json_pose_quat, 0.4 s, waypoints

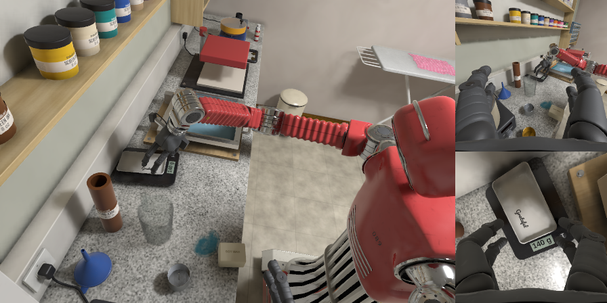R 774 -154 62, 37 2 -93, -32 -94 -15, 90, tips 18 -52 146, 18 53 147, -18 52 146, -18 -53 147. L 527 308 322, 62 -79 -7, -79 -62 0, 126, tips 18 74 147, 18 -74 147, -18 -74 147, -18 74 147. Camera 577 432 746, -2 -70 -72, -99 -11 13
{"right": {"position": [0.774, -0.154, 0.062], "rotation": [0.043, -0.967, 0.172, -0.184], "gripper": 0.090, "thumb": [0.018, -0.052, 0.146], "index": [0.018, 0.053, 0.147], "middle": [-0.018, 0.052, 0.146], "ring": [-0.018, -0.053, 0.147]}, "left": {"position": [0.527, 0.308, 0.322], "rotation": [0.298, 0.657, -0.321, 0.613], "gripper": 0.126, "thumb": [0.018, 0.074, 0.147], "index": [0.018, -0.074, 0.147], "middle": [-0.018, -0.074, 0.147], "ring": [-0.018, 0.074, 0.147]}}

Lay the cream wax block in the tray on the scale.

{"right": {"position": [0.707, -0.118, 0.082], "rotation": [0.038, -0.974, 0.121, -0.187], "gripper": 0.077, "index": [0.018, 0.043, 0.147], "middle": [-0.018, 0.042, 0.146], "ring": [-0.018, -0.042, 0.147]}, "left": {"position": [0.528, 0.309, 0.322]}}
